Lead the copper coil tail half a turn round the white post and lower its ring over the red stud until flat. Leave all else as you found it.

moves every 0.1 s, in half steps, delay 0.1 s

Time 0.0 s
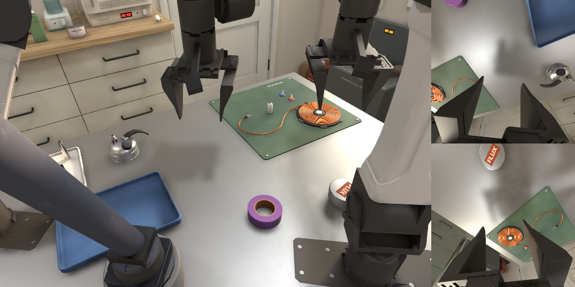C539 R553573365499600497401500516075 L487574365499600499401499516075

hold
R496500504500494500500 L496500500
R489502511500484500494 L488498503
R481502516500472502500 L476496502
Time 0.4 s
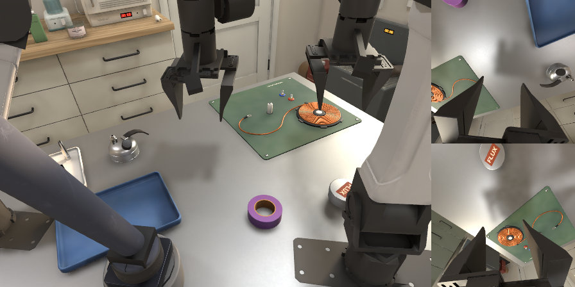C539 R553573365499600497401500515075 L486574366499600499401499516075

R472502520498460504495 L464492505
R464504523498448504500 L455488508
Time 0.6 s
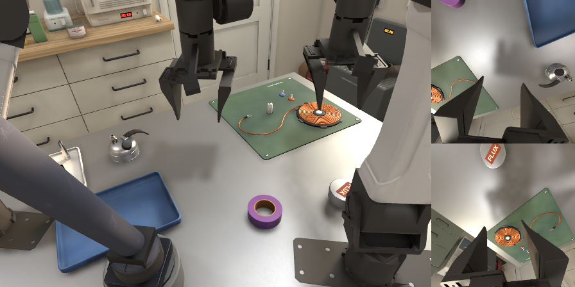C539 R552573366499600497400499508069 L485574366498600499401498516075

R458506528500440504495 L449486508
R456506530500434504500 L445486509
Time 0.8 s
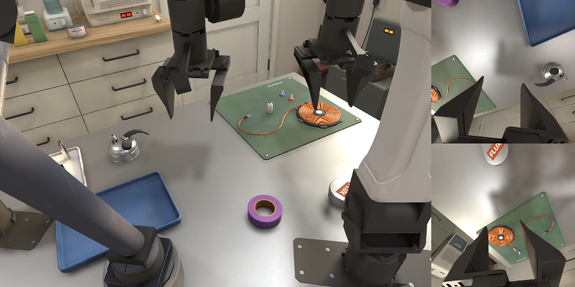C539 R549573368498600496400498494064 L481573366498600499401498516075

R457506532500434504496 L442486507
R457506534500432504500 L442486507
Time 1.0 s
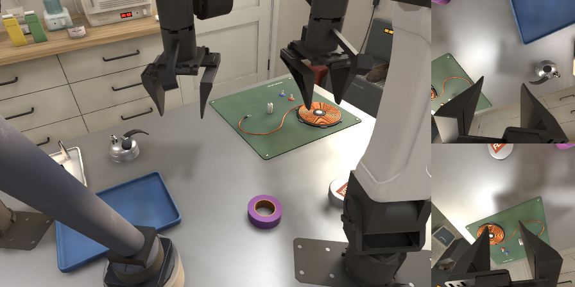C539 R546574370498600496403497475059 L477572367498600499401499516075

R457508534500432504495 L442486507
R457508534500432504500 L443486509
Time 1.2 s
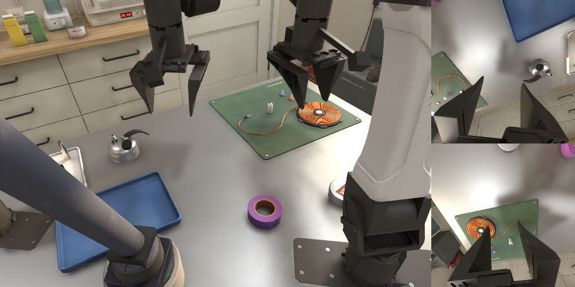C539 R543574372498600496408496461055 L473571367498600499401498516075

R457508534500432502495 L443486509
R457508534500432502500 L447488509
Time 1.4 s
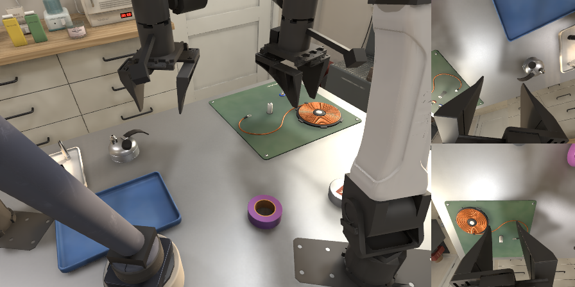C539 R539575376498600495421495439050 L467570368498600499401498516075

R455508534500432504495 L455490508
R457510534498432504500 L464492507
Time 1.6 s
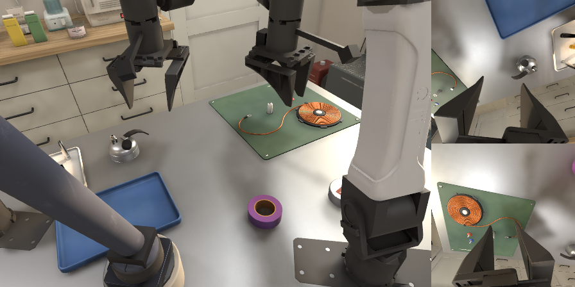C539 R536576378498600495431495428045 L463569369498600499401498516075

R457512534498432504495 L474494504
R457516536500432504500 L484496503
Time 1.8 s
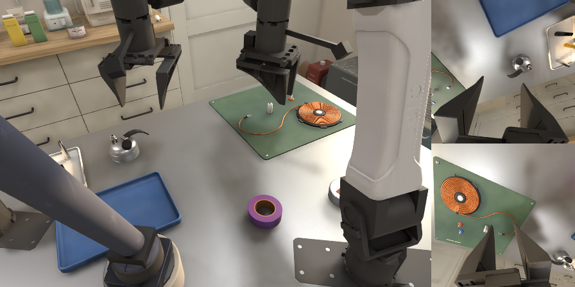C539 R532576381498600495447495415040 L460568370498600499401499516075

R455518536502432504495
R455518538502432504500
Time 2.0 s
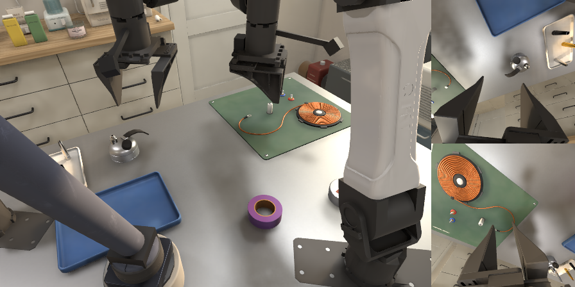C539 R528578385498600494470494405035 L457568370499600499401499516075

R455518536500432504495 L496498498
R457520536500432504500
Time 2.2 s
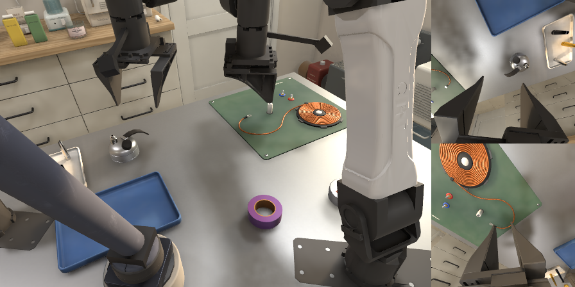C539 R524579387498600494490494401030 L457568370499600499401499516075

R457524534500432504497
R461528533500434502500
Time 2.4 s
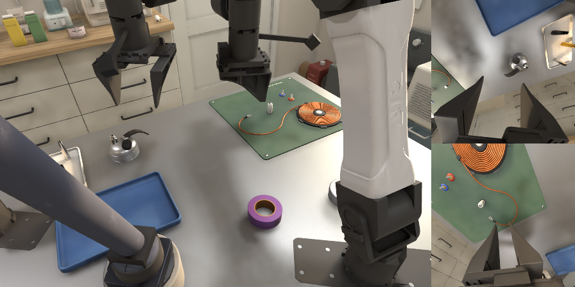C539 R521580390499600494510494401025 L457568370499600499401499516075

R465528533502434500500
R472528526500442500500
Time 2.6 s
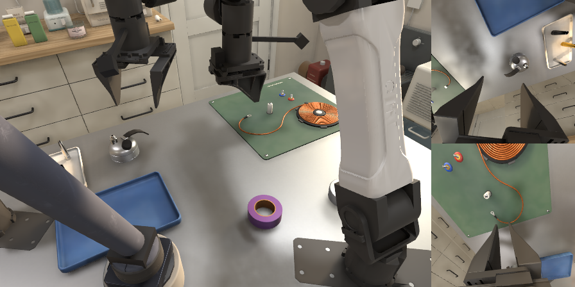C539 R518583393499600494529494405022 L457568370499600499401499516075

R478528520500450500500
R485526511498462500500
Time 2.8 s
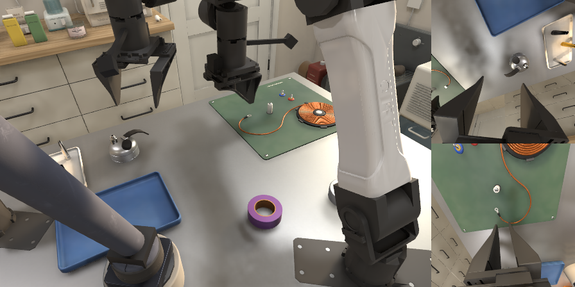C539 R515585395500600494546494411022 L457568370499600499401499516075

R491522507498472500500
R496516502498482500500
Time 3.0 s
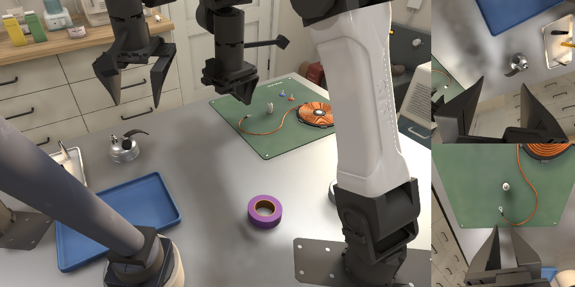C539 R514587397501600494557494418022 L457568370499600499401499516075

hold
hold
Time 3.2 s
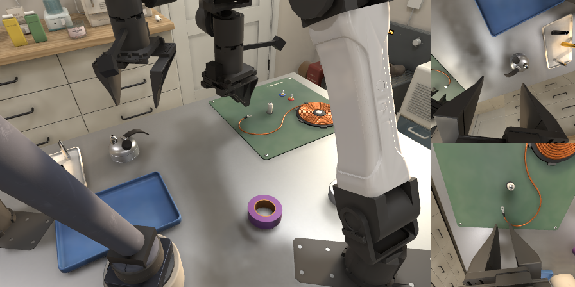C539 R513588397500600493561494421022 L457568370499600499401499516075

R498508498
hold
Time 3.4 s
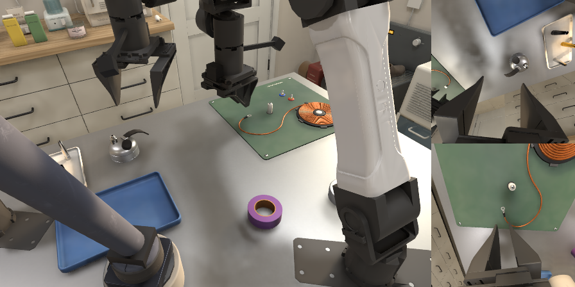C539 R513588397501600493563494422022 L457568370499600499401499516075

hold
R500506500
R506512501
R510518503500500498496
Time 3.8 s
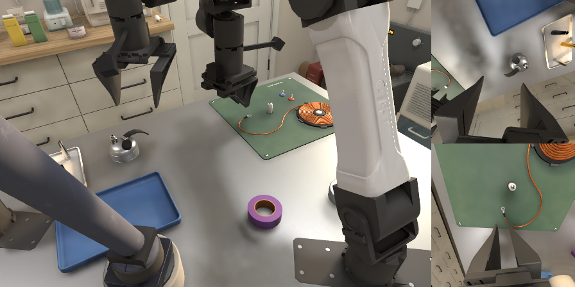C539 R513588397501600493562494422022 L457568370499600499401499516075

R512528501
R514534501498500498497
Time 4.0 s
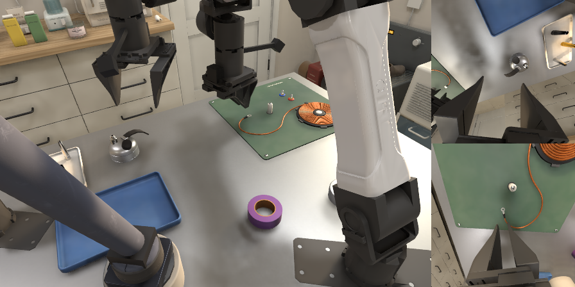C539 R514590397501600494562494422018 L457568370499600499401499516075

R512538501
R508536501
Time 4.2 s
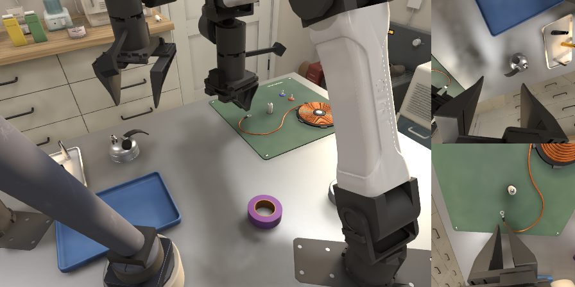C539 R515592397501600493562494422015 L457568370499600499401499516075

R506532499
R504526500
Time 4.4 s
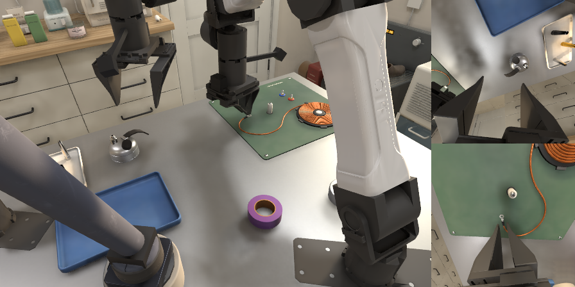C539 R515595398501600493562494422015 L457568370499600499401499516075

R504520500
R502516502
